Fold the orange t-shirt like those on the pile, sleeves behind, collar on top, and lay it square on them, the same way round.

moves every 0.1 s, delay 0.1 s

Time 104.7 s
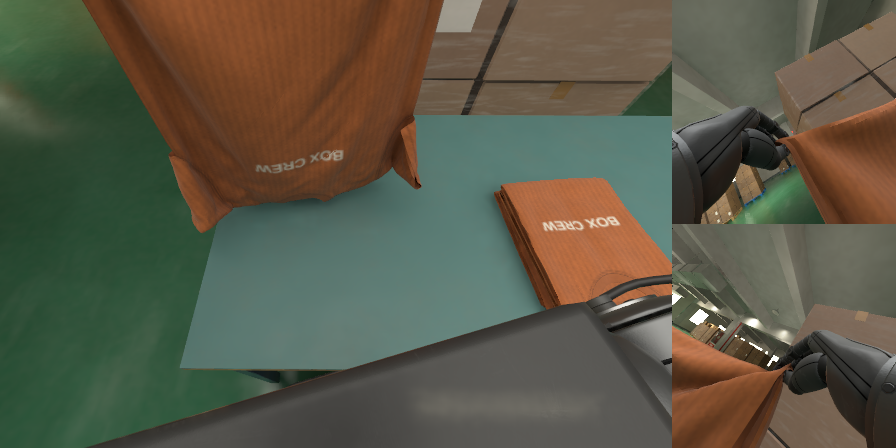C558 R532496372436552556469415543000t507544600i519544605m502550607r490540603l477542592e609506278 L434496347535552578491585448000t513456600i518448606m502456604r489458603l477457592e378525243 E485558

R500472498e499472501 L500472499e501473501
R500472499e499473501 L500472499e500473501
R500473499e499474501 L500473499e500474501
R500474498e500475501 L500474498e500475501
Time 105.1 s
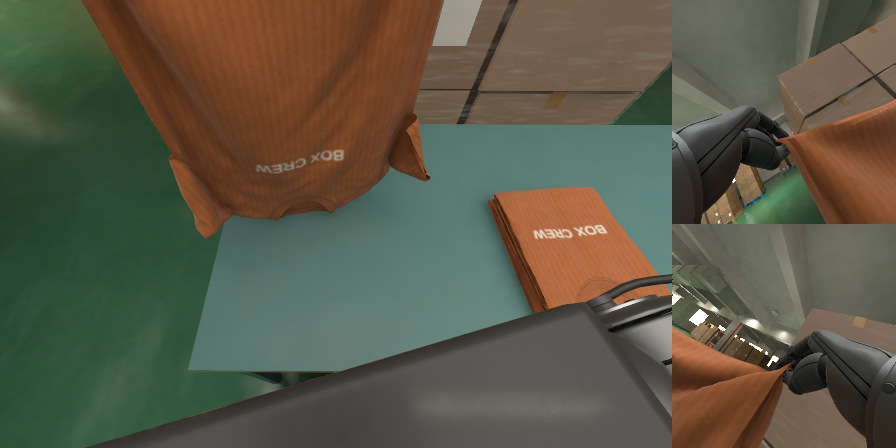C558 R532495372436552556469415543000t507544600i519544605m502550607r490540603l477542592e608505277 L434495347535552578491585448000t513456600i518448606m502456604r489458603l477457592e378524243 E485558

R500474498e500475501 L500474498e500475501
R500473498e500474501 L500473498e500474501
R500472498e499473501 L500472498e500473501
R501473498e500474501 L500473498e500473501
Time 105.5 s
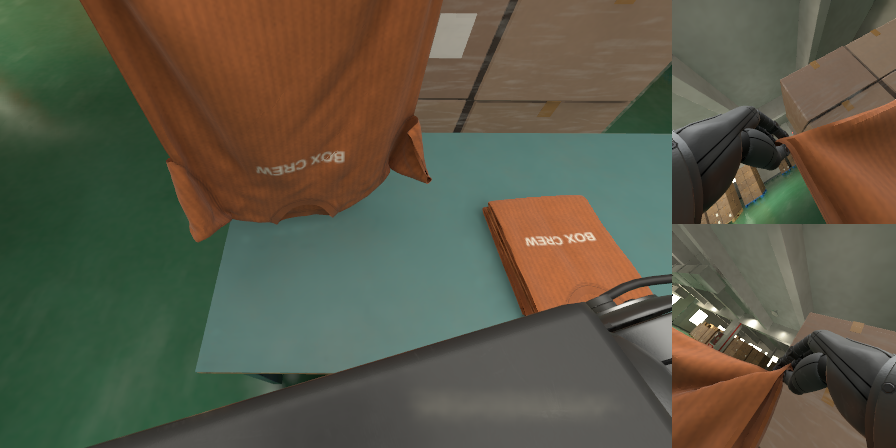C558 R532495372436552556469415543000t507544600i519544605m502550607r490540603l477542592e608505277 L434495347535552578491585448000t513456600i518448606m502456604r489458603l477457592e378524243 E485558

R501474498e500475501 L500474498e500474501
R501475498e500476502 L500475498e500475501
R500474498e500475502 L500474499e500475501
R500472498e499473501 L500473499e500473501
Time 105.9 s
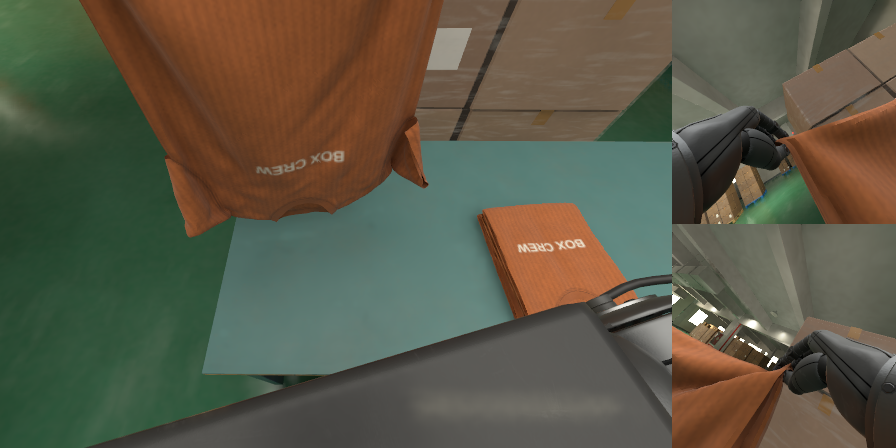C558 R532495372436552556469415543000t507544600i519544605m502550607r490540603l477542592e609505277 L434495347535552578491585448000t513456600i518448606m502456604r489458603l477457592e378524243 E485558

R500472498e499473501 L500472498e500473501
R500474498e500475502 L500474498e500474500
R500478498e502479503 L500478498e499477500
R500484498e503484504 L500484498e499481500
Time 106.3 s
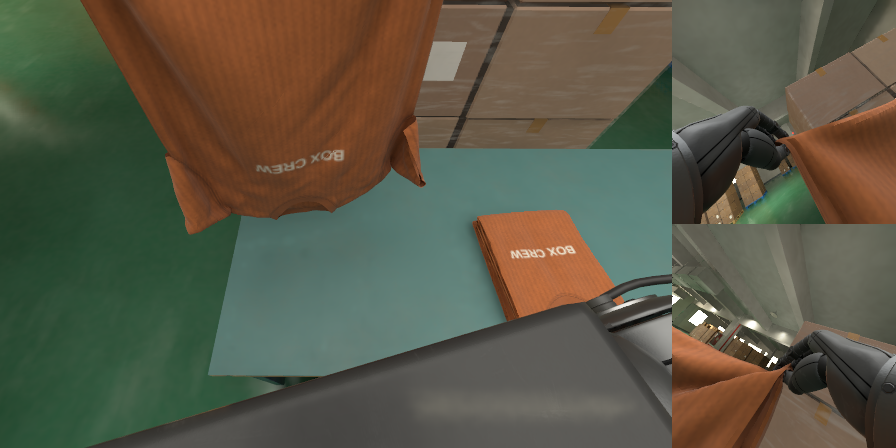C558 R532495372436552556469415543000t507544600i519544605m502550607r490540603l477542592e609505277 L434496347535552578491585448000t513456600i518448606m502456604r489458603l477457592e378524243 E485558

Re502491503 L500491498
hold
R501498499
hold
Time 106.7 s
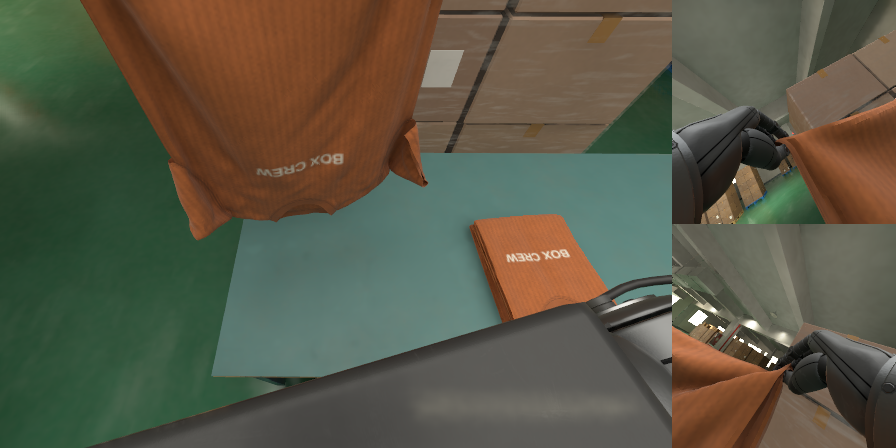C558 R532497372436552556469415543000t507544600i519544605m502550607r490540603l477542592e610506278 L434497347535552578491585448000t513456600i518448606m502456604r489458603l477457592e378524243 E485558

hold
hold
hold
E504490
E514466
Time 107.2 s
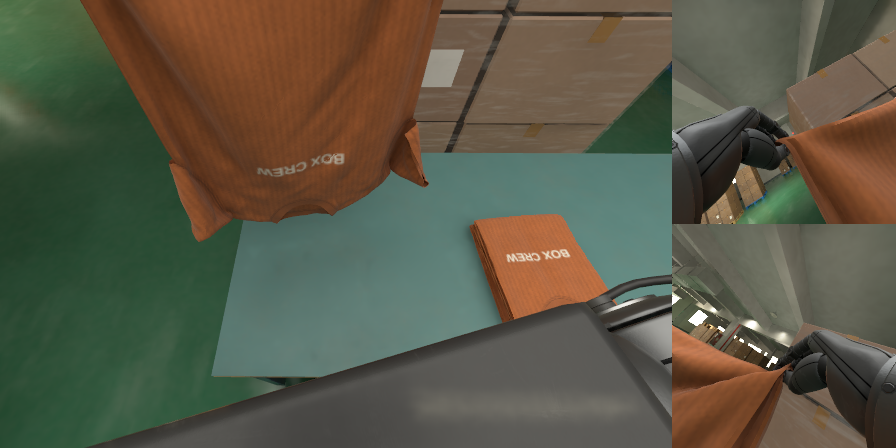C558 R532497372436552556469415543000t507544600i519544605m502550607r490540603l477542592e610506278 L434497347535552578491585448000t513456600i518448606m502456604r489458603l477457592e378524243 E485558

E527436
E535415
E535416
E525439
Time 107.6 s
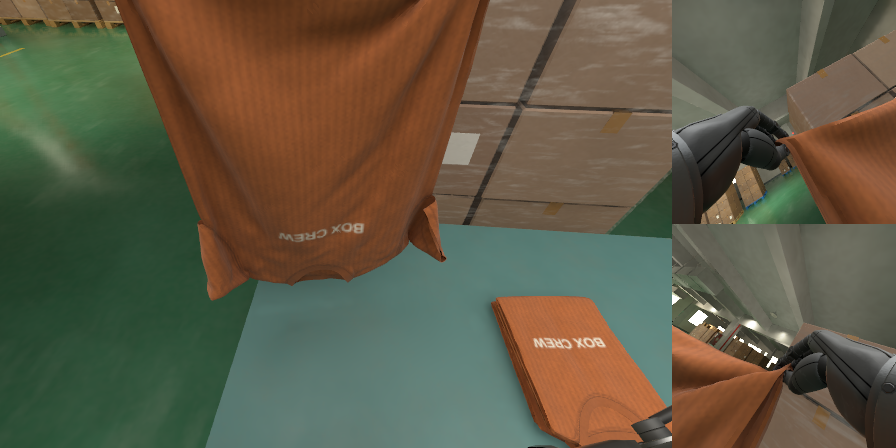C544 R546501364442552563474415546000t507544600i519544605m502550607r490540603l477542592e613510262 L446502349543552574486585449000t513456600i518448606m502456604r489458603l477457592e380528252 E491543

hold
hold
hold
hold
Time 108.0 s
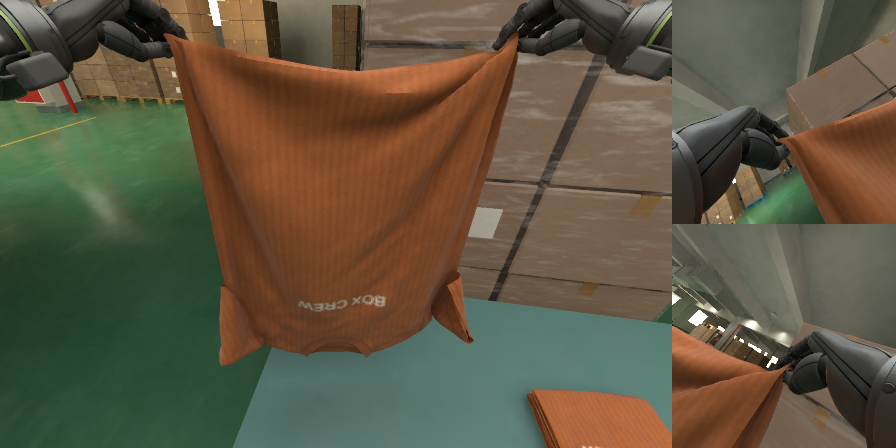C535 R555505359446552566477415548000t507544600i519544605m502550607r490540603l477542592e615513253 L454505351548552571483585450000t513456600i518448606m502456604r489458603l477457592e381532258 E495534

hold
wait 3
R500499498500502500500 L499499498500498500500
R501499498500504500500 L498499498500496500500
R502499498500506500500 L498499498500495500500
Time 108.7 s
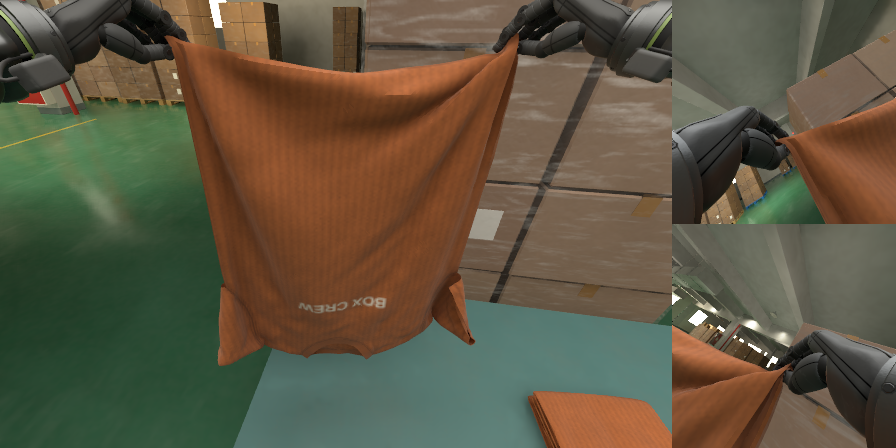C535 R555505359447552567477415548000t507544600i519544605m502550607r490540603l477542592e615513253 L454505351548552571483585450000t513456600i518448606m502456604r489458603l477457592e381532258 E495534

R503499499500506500500 L497498498500494500500
R503499499500506501500 L498499497500494501500
R503499499500506501500 L498499497500494501500
R502500499500506500500 L498499498501494500500
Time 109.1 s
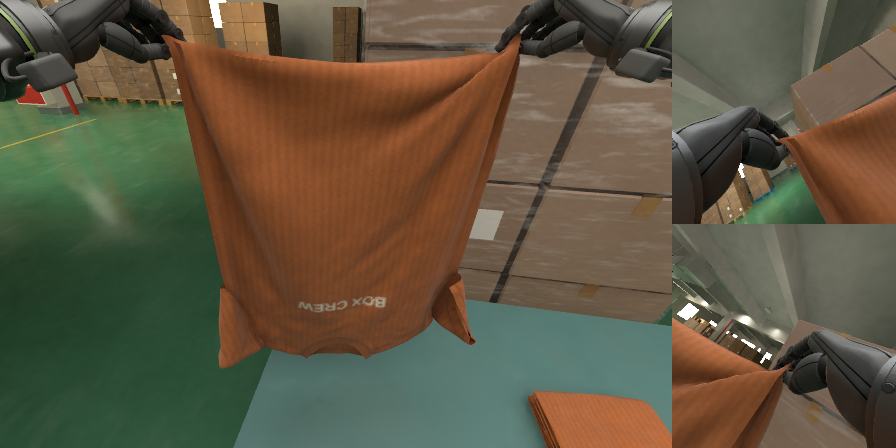C535 R556505360451552570481415549000t507544600i519544605m502550607r490540603l477542592e616514252 L453505351543552574486585449000t513456600i518448606m502456604r489458603l477457592e381532258 E495534

R502500499500506500500 L497498498501494500500
R502499499500505500500 L497499498500495500500
R502499499499505500500 L497499498500495500500
hold
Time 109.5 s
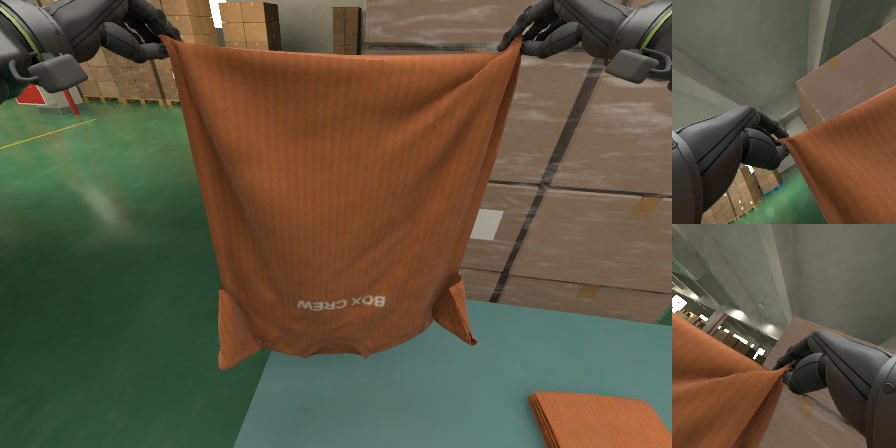C535 R557505360456551574485415550000t507544600i519544605m502550607r490540603l477542592e617515252 L452505351537552577489585448000t513456600i518448606m502456604r489458603l477457592e381532259 E495534

R501499498500502500500
hold
hold
L500499498
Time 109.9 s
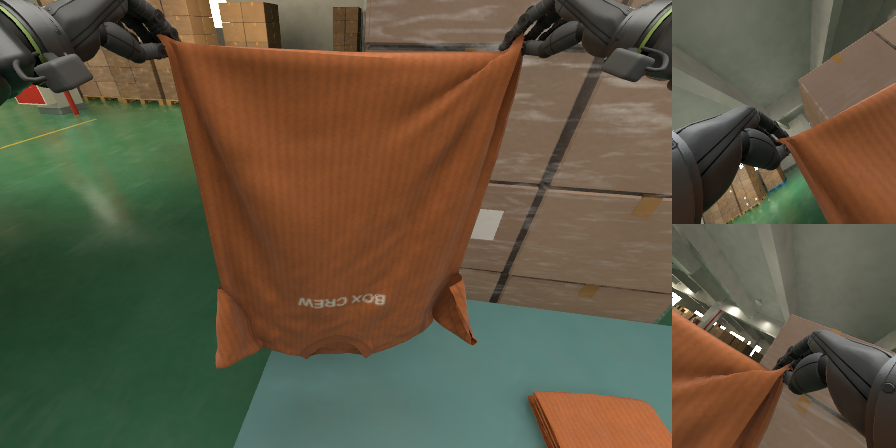C535 R558505360458552575486415551000t507544600i519544605m502550607r490540603l477542592e616515252 L451505351535552578491585448000t513456600i518448606m502456604r489458603l477457592e382532259 E495534

hold
hold
hold
hold
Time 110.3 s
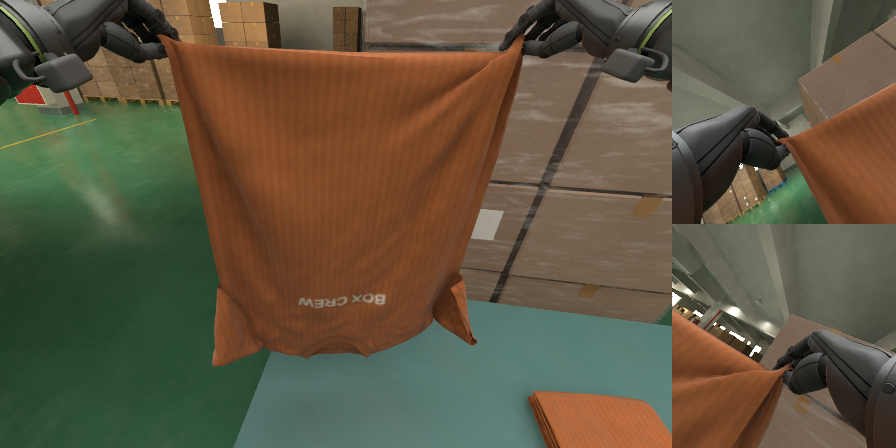C535 R558505360458552575486415551000t507544600i519544605m502550607r490540603l477542592e616515252 L451505351535552578491585448000t513456600i518448606m502456604r489458603l477457592e382532259 E495534

hold
hold
hold
hold
hold
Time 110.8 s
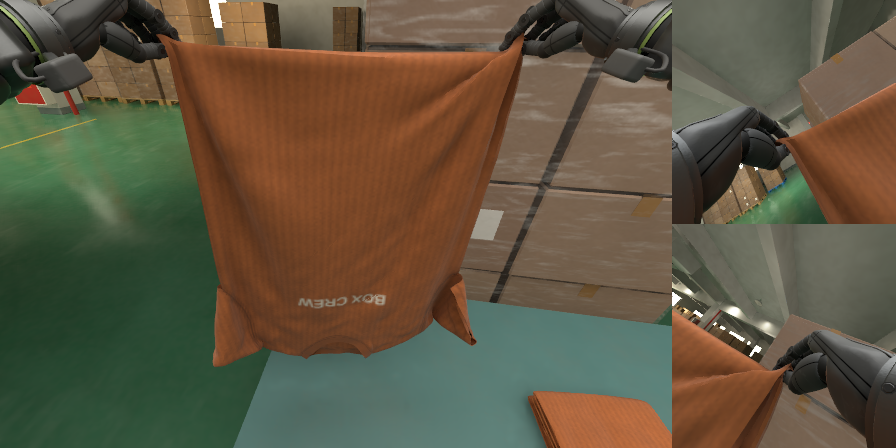C535 R558505360458552575486415551000t507544600i519544605m502550607r490540603l477542592e616515252 L451505351535552578491585448000t513456600i518448606m502456604r489458603l477457592e382532259 E495534

hold
hold
hold
hold
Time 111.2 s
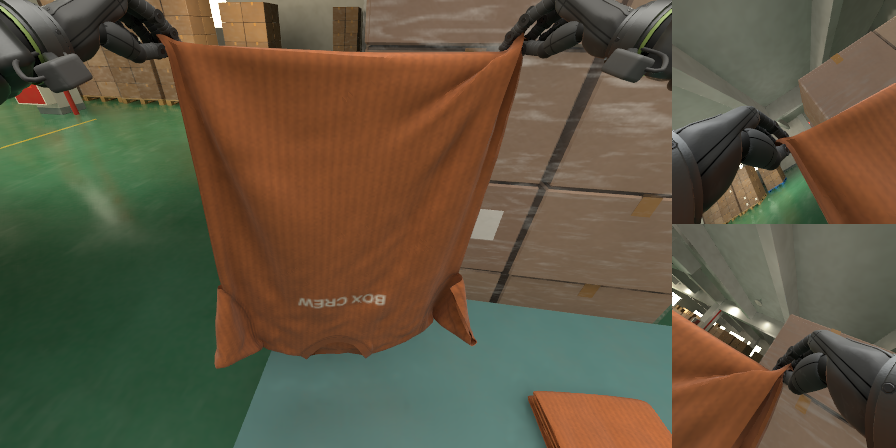C535 R558505360458552575486415551000t507544600i519544605m502550607r490540603l477542592e617515252 L451505351535552578491585448000t513456600i518448606m502456604r489458603l477457592e382532259 E495534

hold
B500500501
B499500507
B497501518
B495501530
B493502540
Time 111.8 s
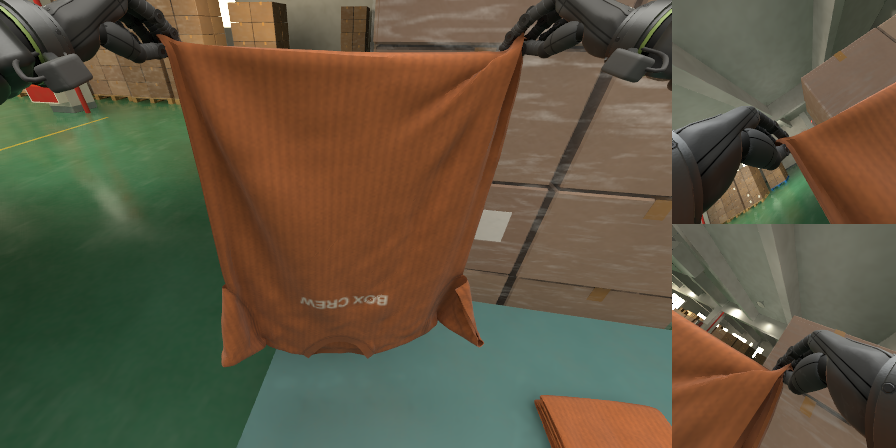C535 R558505360458552575487415551000t507544600i519544605m502550607r490540603l477542592e616515251 L451505351535552578490585448000t513456600i518448606m502456604r489458603l477457592e381532260 E495534

B491502550
B490503559
B489502567
B488503573
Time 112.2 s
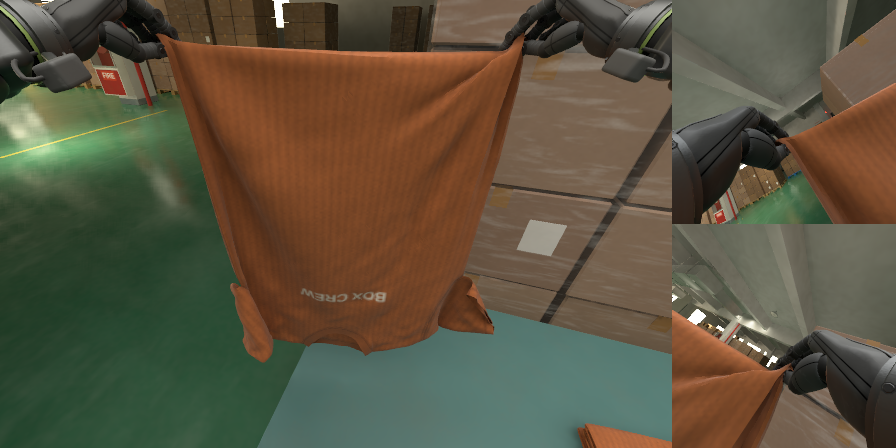C535 R558505360458552575486415551000t507544600i519544605m502550607r490540603l477542592e617515250 L451505351535552578491585448000t513455600i518448606m502456604r489458603l477457592e383532262 E495534

B487503578
B486503581
B486503582
B486503581
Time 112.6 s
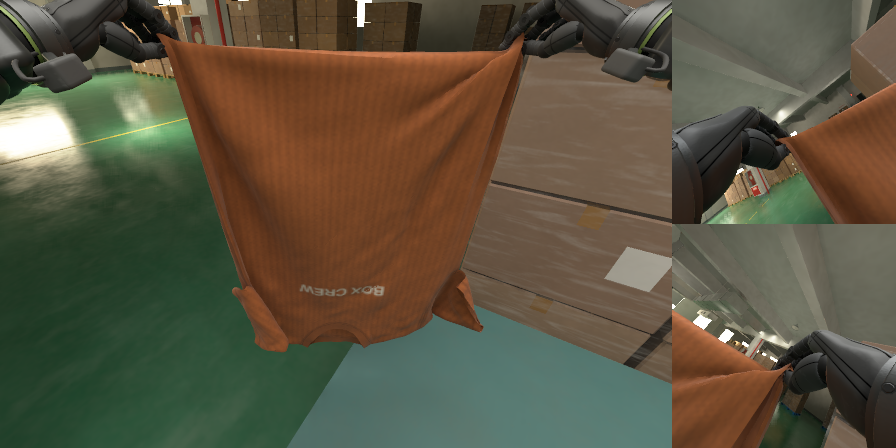C535 R558505360458552575486415551000t507544600i519544605m502550607r490540603l477542592e618515249 L451505351535552578491585448000t513455600i518448606m502456604r489458603l477457592e383532263 E495534

B487503579
B487502576
B488502570
B489502563
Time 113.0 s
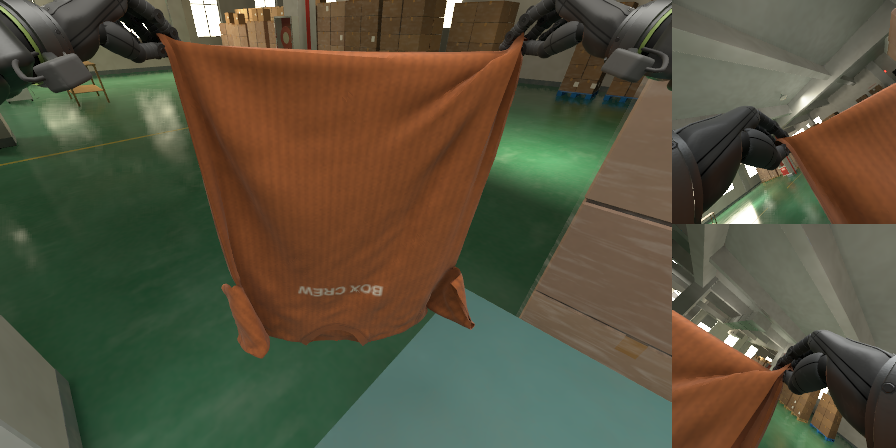C535 R558505360458552575486415551000t507544600i519544605m502550607r490540603l477542592e618515250 L451505351535552578491585448000t513455600i518448606m502456604r489458603l477457592e383532263 E495534

B491503555
B493502546
B494502535
B496501524
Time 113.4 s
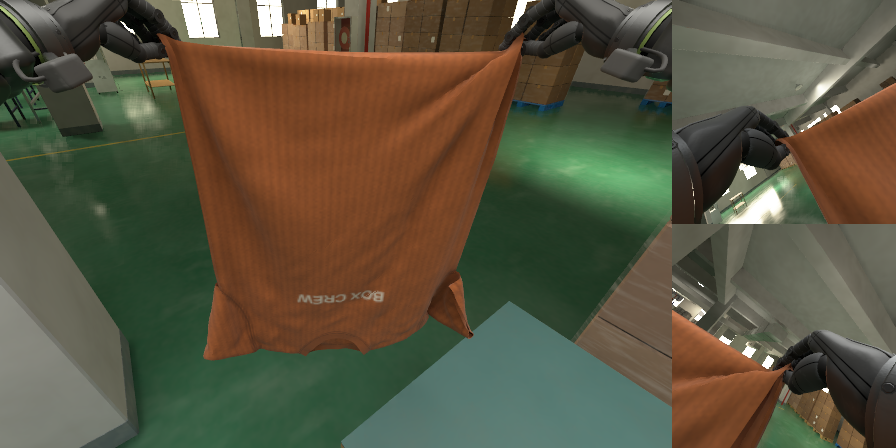C535 R558505360458552575486415551000t507544600i519544605m502550607r490540603l477542592e617515251 L451505351535552578491585448000t513455600i518448606m502456604r489458603l477457592e383532261 E495534

B498501513
hold
hold
hold
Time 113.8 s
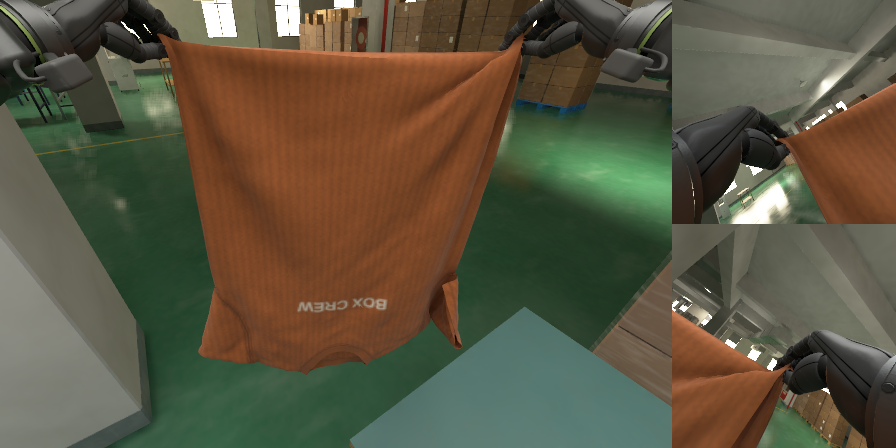C535 R558505360458552575486415551000t507544600i519544605m502550607r490540603l477542592e617515252 L451505351535552578491585448000t513455600i518448606m502456604r489458603l477457592e382532259 E495534

hold
hold
hold
E499500
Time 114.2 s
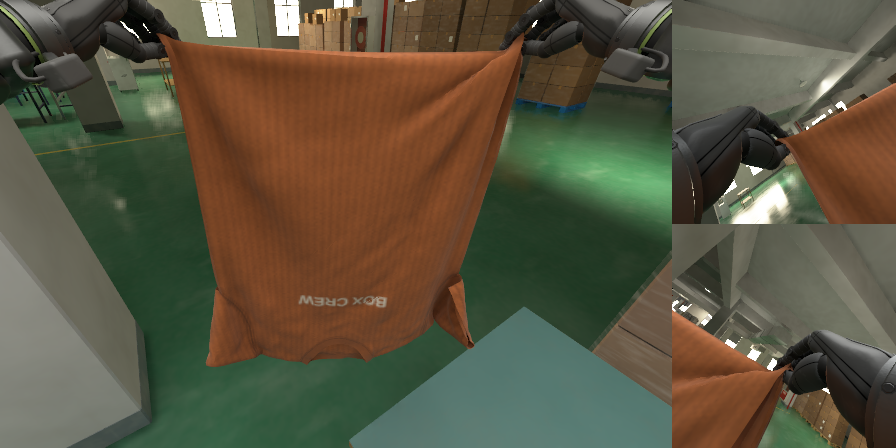C535 R558505360458552575486415551000t507544600i519544605m502550607r490540603l477542592e616515252 L451505351535552578491585448000t513455600i518448606m502456604r489458603l477457592e381532259 E495534

E484506
E456516
E423528
E402536
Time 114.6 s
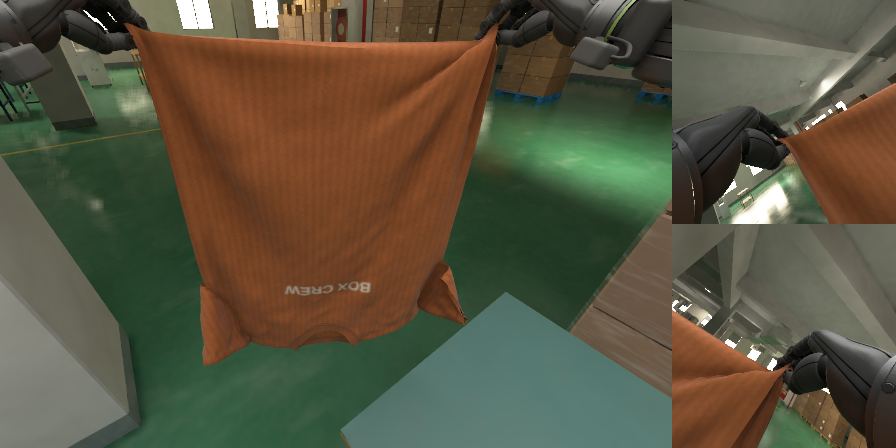C537 R545504365451552571482415550000t507544600i519544605m502550607r490540603l477542592e614514263 L440504346528552581496585447000t513455600i518448606m502456604r489458603l477457592e379531248 E490536

E401536
E422529
hold
hold
